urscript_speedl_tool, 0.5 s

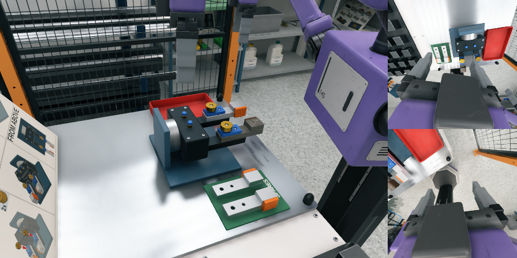R 154 268 839, 0 100 0, -4 0 100, 94. L -6 195 445, 0 100 0, -4 0 100, 94. Base. Camera 502, 3 61 79, 100 -5 0

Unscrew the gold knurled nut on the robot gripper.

speedl(in_tool([0.000, 0.000, 0.000, 0.00, 0.00, 0.00]), a=5) # right
rq_move(0) # right
speedl(in_tool([-0.006, 0.005, 0.007, 0.00, 0.00, 0.28]), a=5) # left
rq_move(109) # left
set_base([0.000, 0.000, 0.000])
